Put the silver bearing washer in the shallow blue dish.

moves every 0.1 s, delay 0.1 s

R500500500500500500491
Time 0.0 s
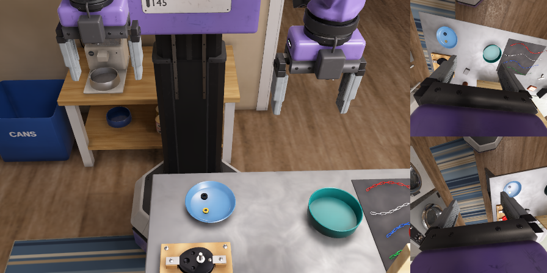C545 R460599385500600500600500503094e414511447 L542602367500600500600500503094e574518439

R504503494500498500500e499503492
R511507485499495499484e499508479
R520513472497491499500e503512465
R527519461496488499491e512516457
R532523454495486498500
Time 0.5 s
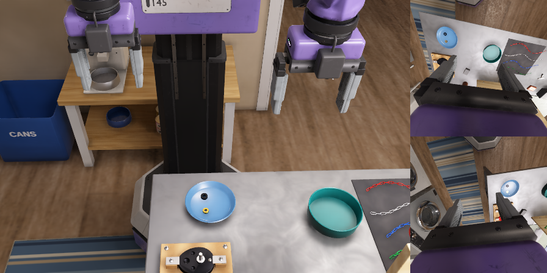C545 R465603378501600498599499511067e415514438 L542602367500600500600500503094e574517439

R535525451495485498491
R536525451495485498500
R535526451495484498490
R535528452495484498500
R534529451495484497491
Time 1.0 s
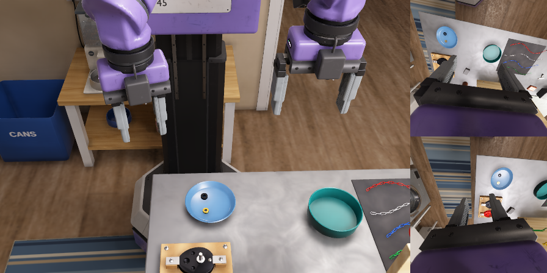C545 R479613358504600493595498532048e426525419 L542602367500600500600500503094e574518439

R535530452494485497500
R534532453494485497491
R533534455494485498500
R532537456494484498500
R529539460495485498500
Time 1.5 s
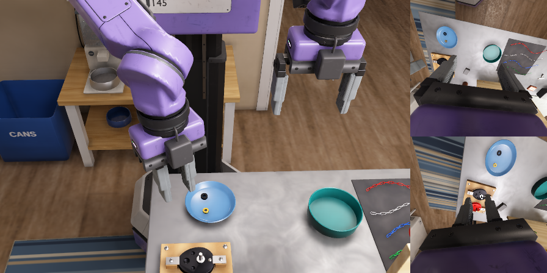C545 R493627339509599488585498552030e437543405 L542602366500600500600500503094e574518439

R525541465495486498500e520553479
R519539474496488498500
R512534484496491498500
R506524491497494499500
hold
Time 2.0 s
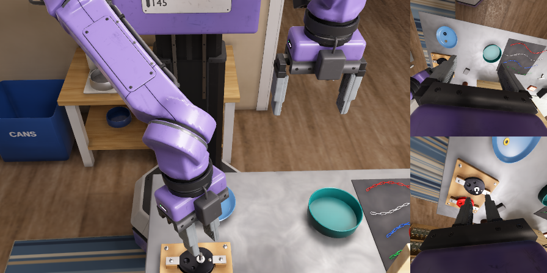C545 R501642328513598486576499566030e444560399 L542602366500600500600500503094e574518439

R501505499
hold
R500500500
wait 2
R500501500
R500507498
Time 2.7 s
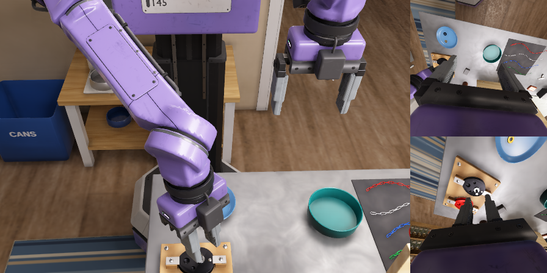C545 R501643328514598485575500566030e444561398 L542602366500600500600500503094e574518439

R499514497
R499520496
R499522498
R500519499
R501515501
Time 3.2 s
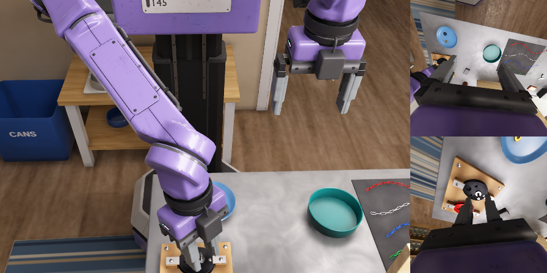C545 R501650327514598485575500566030e446566398 L542602366500600500600500503094e574518439

R501509500
R500505500
hold
hold
hold
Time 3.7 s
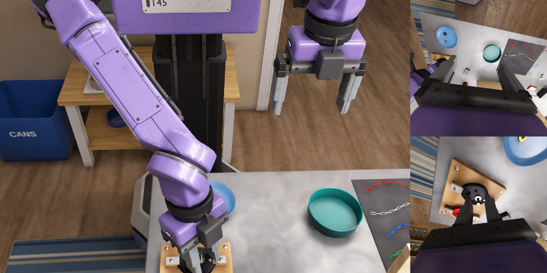C545 R501653327514598485575500566030e446568397 L542602366500600500600500503094e574518439

R500500500499500500470
hold
hold
hold
R499499500
R499496500
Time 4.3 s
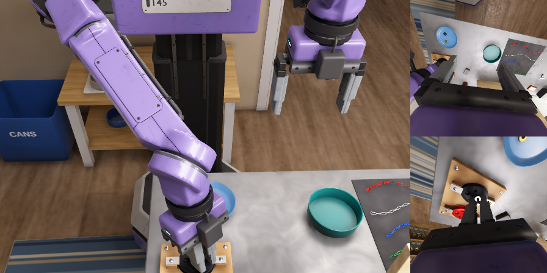C545 R501653327514598484575500566013e446567398 L542602366500600500600500503094e574518439

R499492500
R499487500
R500483500500500500500
R500481500
R500481500
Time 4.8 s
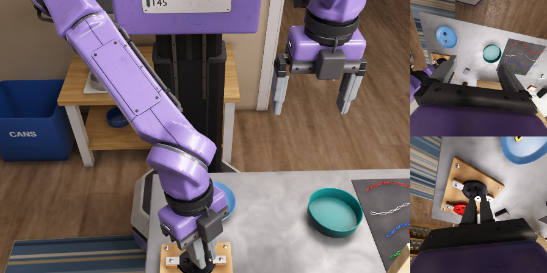C545 R501648327514598484575500566013e445564398 L542602366500600500600500503094e574518439

R500487500
hold
hold
R500500500
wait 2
R501498508500498500500
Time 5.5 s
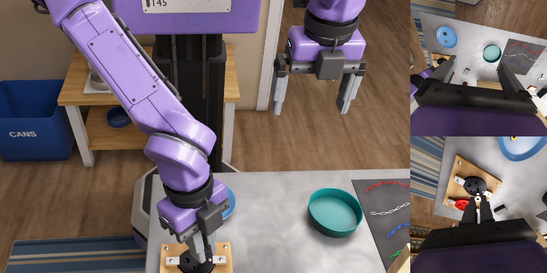C545 R501644327514598484575500566013e445562398 L542602366500600500600500503094e574518439

R503497517500497500500
R505496528500494500500
R506495537500493500500
R508496546501492500500e488471509
R510498553501492500500e491470511
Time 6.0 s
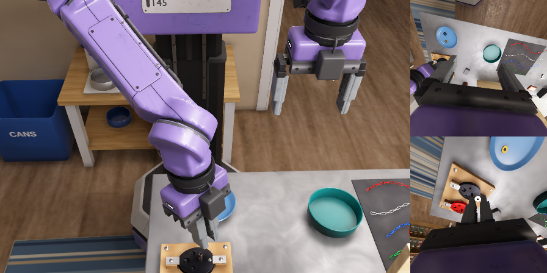C545 R503643336515598484570501571013e442553401 L542602366500600500600500503094e574518439

R511503556501493500500e494473511
R510508556501492500500
R509518550501492500500
R507526541501492500500
R505532527501493500500
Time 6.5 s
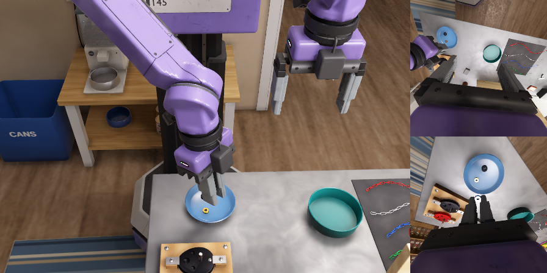C545 R507646358517598487562500578013e441544404 L542602367500600500600500503094e574517438

R502532514500493500500
R501527505500495500500
R500520501500496500500
R500513500
R500507500
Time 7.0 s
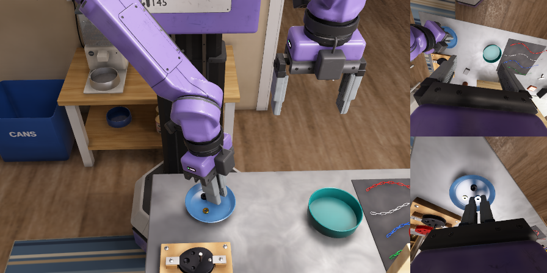C545 R508658363517598489555500583013e444549403 L542602366500600500600500503094e574517438

R500504501
hold
hold
hold
R500499500500500500510
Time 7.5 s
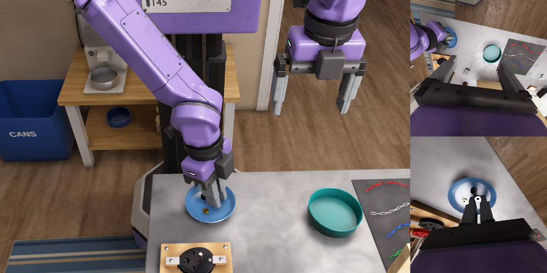C545 R508659363517598489555500583013e444550402 L542602366500600500600500503094e574517438

R500499500500500500506
hold
R500494500
R500488500
R499476501
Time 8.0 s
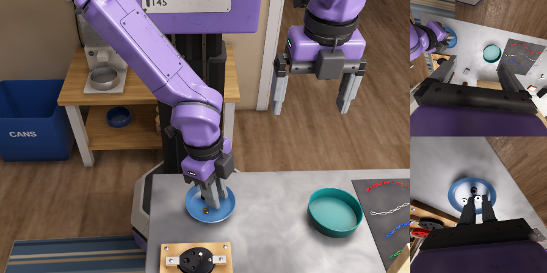C545 R508658363517598489555500583019e444549403 L542602366500600500600500503094e574517438

R497465502500500500531
R495454503e481475511
R493449504
R493453504
R493462504
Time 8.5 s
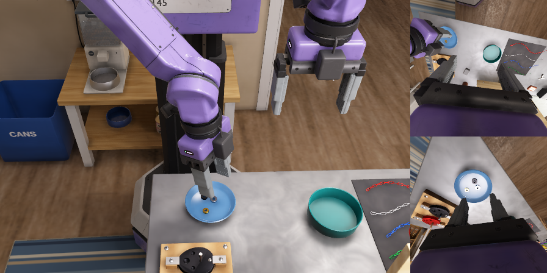C545 R506642364518598488555500583050e437539407 L542602366500600500600500503094e574518439

R495477504
R498489502
hold
hold
hold
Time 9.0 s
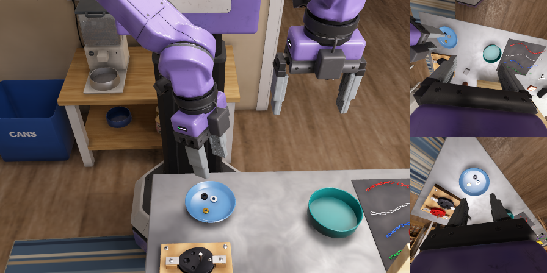C545 R504634365517598489555500583050e435536409 L542602366500600500600500503094e574518439

hold
hold
hold
hold
hold
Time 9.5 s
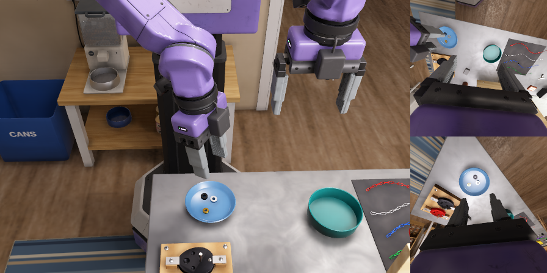C545 R504634365517598489555500583050e435536409 L542602366500600500600500503094e574518439

hold
hold
hold
hold
hold
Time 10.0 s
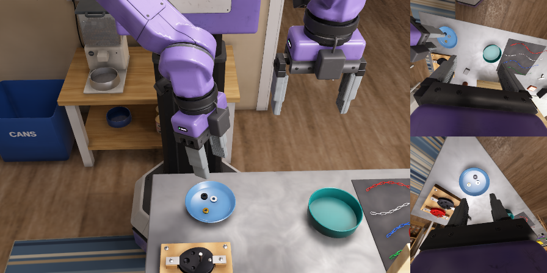C545 R505635365517598489555500583050e435536409 L542602366500600500600500503094e574518439

done
